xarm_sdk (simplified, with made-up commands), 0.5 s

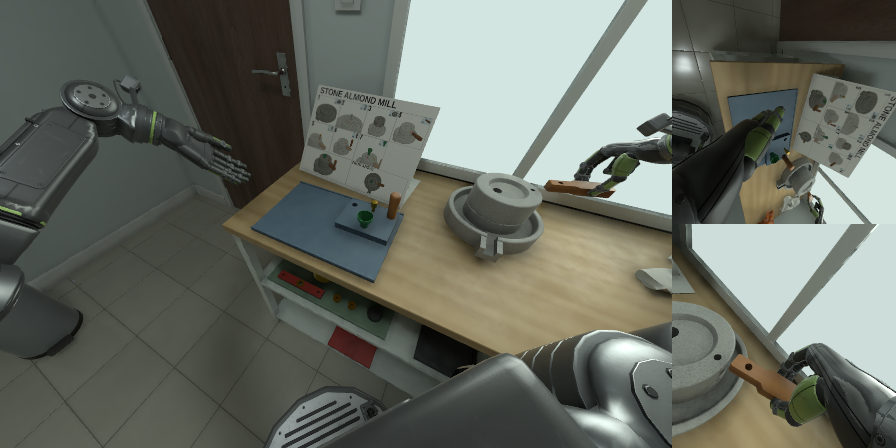R 295 -760 158, 4 5 -100, 86 -50 1, 28, tips 15 25 124, 23 68 125, 6 68 125, -10 42 56, -22 42 51. L 621 -9 262, -9 -100 4, -26 6 96, 30, tips 56 -104 75, 27 -144 97, 4 -154 102, -18 -145 97, -40 -124 85. Base. Camera 97 -32 477, 66 -25 -71, -36 -93 0
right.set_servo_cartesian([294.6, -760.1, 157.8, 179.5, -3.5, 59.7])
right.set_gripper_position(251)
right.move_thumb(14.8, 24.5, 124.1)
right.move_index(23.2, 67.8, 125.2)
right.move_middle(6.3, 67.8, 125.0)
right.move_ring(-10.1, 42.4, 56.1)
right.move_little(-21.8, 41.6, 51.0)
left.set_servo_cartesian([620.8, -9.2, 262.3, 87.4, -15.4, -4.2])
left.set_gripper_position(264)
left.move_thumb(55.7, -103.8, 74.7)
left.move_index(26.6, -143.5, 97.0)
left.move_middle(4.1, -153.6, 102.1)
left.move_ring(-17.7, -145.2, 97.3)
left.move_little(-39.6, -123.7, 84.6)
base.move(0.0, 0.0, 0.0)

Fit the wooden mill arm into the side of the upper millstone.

right.set_servo_cartesian([287.0, -774.6, 109.0, 179.4, -3.3, 59.8])
right.set_gripper_position(118)
right.move_thumb(17.1, 49.2, 116.4)
right.move_index(21.7, 54.2, 121.3)
right.move_middle(5.4, 55.8, 120.4)
right.move_ring(-10.6, 41.9, 56.2)
right.move_little(-21.1, 40.8, 51.8)
left.set_servo_cartesian([621.0, -9.0, 262.2, 87.4, -15.4, -4.2])
left.set_gripper_position(263)
left.move_thumb(55.8, -103.6, 74.3)
left.move_index(26.5, -142.9, 97.1)
left.move_middle(4.0, -153.7, 102.0)
left.move_ring(-17.6, -145.2, 97.3)
left.move_little(-39.8, -124.2, 84.2)
base.move(-0.1, 0.0, 0.0)
